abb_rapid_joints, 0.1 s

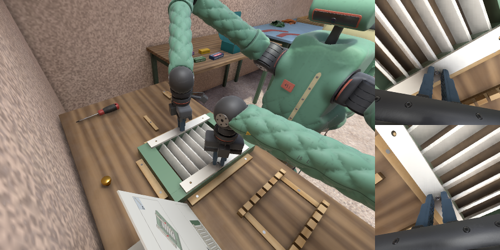R joints 129 32 -131 110 -63 65 74, 720 -126 59, 0 0 -100, 23 97 0, 15. L joints 98 39 -91 112 97 -91 -57, 702 90 58, 0 0 -100, -77 64 0, 15. Torso joints 465. Camera 990 320 532, -42 -62 -67, -84 54 3
T_ROB_R: MoveAbsJ [128.9,32.1,-131.1,110.3,-63.5,64.5,73.6], vmax, fine, tool0;
T_ROB_R: g_MoveTo 14.9;
T_ROB_L: MoveAbsJ [97.8,39.2,-90.8,111.8,96.8,-91.5,-56.9], vmax, fine, tool0;
T_ROB_L: g_MoveTo 14.8;
Set_torso [465.3];

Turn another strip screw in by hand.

T_ROB_R: MoveAbsJ [125.9,34.3,-127.0,110.3,-66.0,67.5,44.9], vmax, fine, tool0;
T_ROB_L: MoveAbsJ [98.5,39.2,-91.6,111.8,97.2,-90.9,-27.9], vmax, fine, tool0;
